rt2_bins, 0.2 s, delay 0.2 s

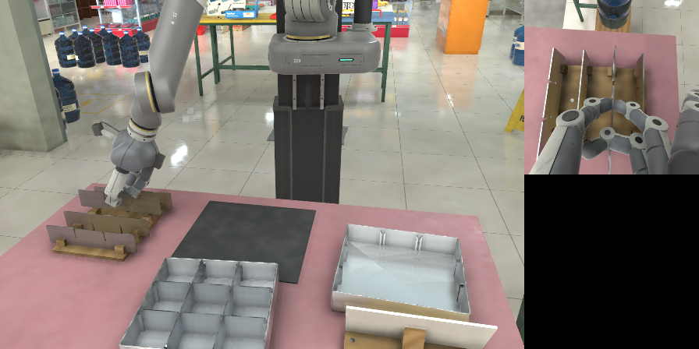R 462 -439 869, -7 -46 -89, -99 15 0, 0, tips 0 -10 175, 30 123 159, 0 11 174, -30 -25 119. Camera 1329 -22 1350, -89 -9 -44, -8 100 -4

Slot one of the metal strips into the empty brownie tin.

0 133 141 158 120 130 127 255 128 128 128 128 128 128 128 128 128 128 128 128
